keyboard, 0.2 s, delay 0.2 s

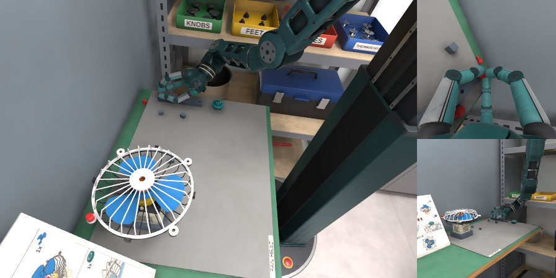R -121 534 636, -94 31 -17, -30 -48 82, 6, tips 0 -14 152, 5 3 148, -12 7 152. Base. Camera 578, 6 77 63, 100 -8 0

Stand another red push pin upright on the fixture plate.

> d1 f3 x6
